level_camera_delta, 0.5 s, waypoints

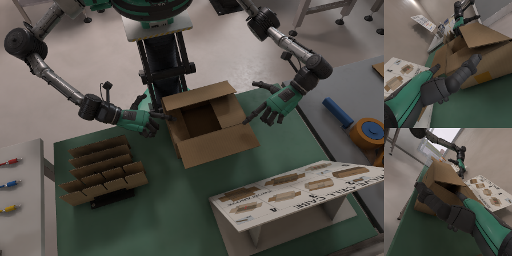R -150 756 456, 33 94 -1, 94 -33 -4, 38, tips 115 41 50, 26 144 96, 5 45 116, -11 46 115, -21 38 54. L 240 709 470, -14 99 -9, 82 17 54, 39, tips 115 -41 51, 24 -146 94, 5 -44 116, -11 -45 114, -17 -40 55. Base. Camera 812, -1 85 52, 100 1 0

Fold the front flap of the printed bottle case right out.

R498507500500500503496t500500500i500492508m500500500r500499500 L465518589493526515501t500500500i503500500m500500500r500500500l500500500 B500500500
